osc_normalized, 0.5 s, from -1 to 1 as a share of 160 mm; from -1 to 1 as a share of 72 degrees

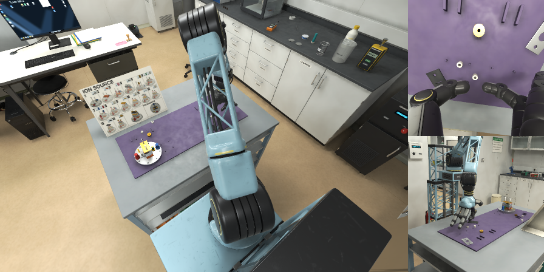R 628 -422 55, 0 0 -100, 10 -100 0, 24, tips 0 -25 158, 30 123 158, 0 22 160, -30 122 160. Base. Camera 1 160 913, 49 -36 -80, -59 -81 0

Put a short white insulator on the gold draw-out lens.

[-0.010, 0.007, -0.107, 0.000, 0.000, 0.007, 0.69, 0.000, 0.000, 0.000, 0.000, 0.000, 0.000, 0.000, 0.000, 0.000, 0.000, 0.000, 0.000, 0.000, 0.000, 0.000]
